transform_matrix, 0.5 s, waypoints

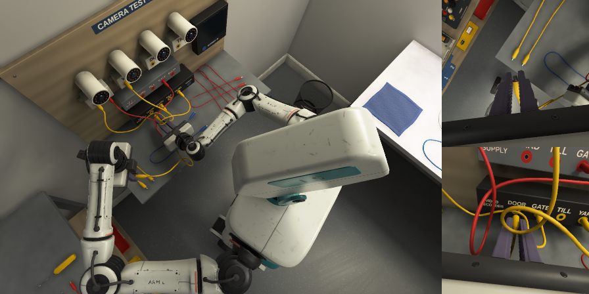R 606 -58 82, 92 -18 -34, -19 -98 0, 13. L 482 194 197, 0 0 -100, 56 -83 0, 12. Base. Camera 149 198 1038, 16 -30 -94, -82 -57 4
right matrix: 0.337 -0.190 0.922 0.606 -0.066 -0.982 -0.178 -0.058 0.939 -0.001 -0.344 0.082; gripper: 0.013
left matrix: 0.826 0.563 0.003 0.482 0.563 -0.826 0.001 0.194 0.003 0.001 -1.000 0.197; gripper: 0.012
base: 0.000 0.000 0.000

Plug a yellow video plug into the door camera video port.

right matrix: 0.339 -0.179 0.924 0.606 -0.065 -0.984 -0.167 -0.058 0.939 -0.003 -0.345 0.082; gripper: 0.000
left matrix: 0.827 0.563 0.003 0.482 0.563 -0.827 0.001 0.194 0.003 0.001 -1.000 0.197; gripper: 0.000
